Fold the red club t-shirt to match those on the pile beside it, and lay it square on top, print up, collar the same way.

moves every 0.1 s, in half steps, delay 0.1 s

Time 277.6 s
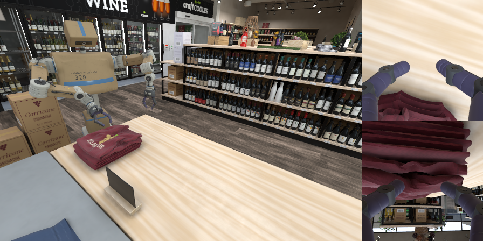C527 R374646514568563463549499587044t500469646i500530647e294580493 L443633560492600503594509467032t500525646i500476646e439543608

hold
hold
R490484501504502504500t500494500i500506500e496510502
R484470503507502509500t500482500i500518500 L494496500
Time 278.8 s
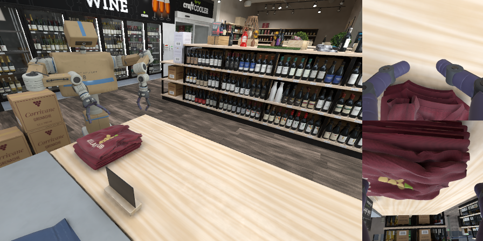C527 R365631509555579473552493585126t500424646i500574647e292566489 L432632549494600502591507459032t500525646i500476646e434543599

R482462480513500511500e475438486 L466494471498506498500
R482462480513500511500e475444486 L466494471500508498500
R482462480513500511500e477446492 L466496473500506498500
R482462480513500511500e474448494 L466496473498506498500
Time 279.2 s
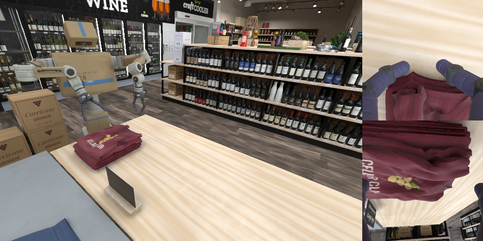C527 R362624505549585480552490585126t500425646i500574647e289556487 L426632544495600502589505455032t500525646i500476646e430543594

R482462480513502511500e474452496 L468496473498506500500
R480462480513502511500e478462498 L468496471498506500500
R482464480513500511500 L466496471498506498500
R481464482513500511500 L466494473498506498500
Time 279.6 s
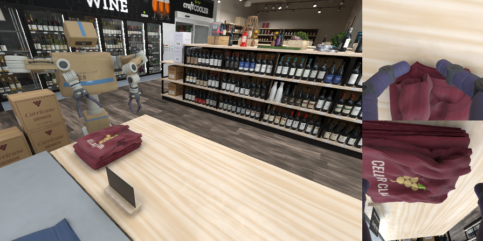C527 R358617501542590488554486583126t500425646i500574647e283546486 L419632537496600502587504451032t500525646i500476646e425543588

R481464482513500513500e488468503 L466496473500506498500
R482462480513500511500e487460507 L468496473500506498500
R482464480513500511500e489458509 L470496473498506498500
R481464482513502511500e495460512 L468496473498508500500
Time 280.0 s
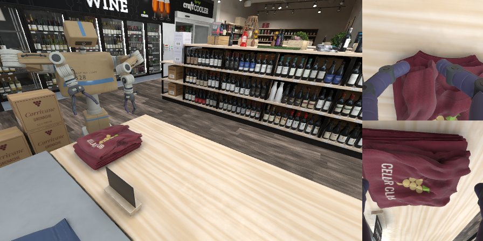C527 R354609496533594498556482581126t500425646i500574647e278536487 L412631530498600502585503447032t500525646i500476646e417543580

R483464483511502511500e501468512 L468496473498508500500
R483464483511500511500e503472512 L468496475498506498500
R481464482511500511500e507466517 L468496475498506498500
R481464482511500511500 L468496473498506498500
